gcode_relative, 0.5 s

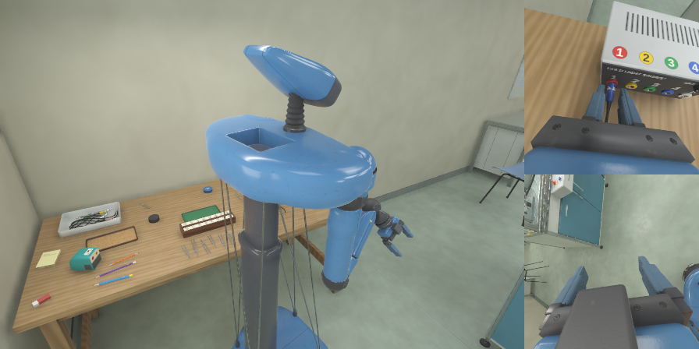R 418 -295 978, 43 -55 -72, -89 -11 -44, 94. L 674 574 858, 70 -12 -71, -16 -99 0, 26. Base. Camera -623 -669 1763, 55 71 -44, 79 -61 0

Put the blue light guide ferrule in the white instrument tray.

T2 G91 G1 X3.5 Y0.3 Z-7.3 A0.0 B0.0 C0.0 S0.3
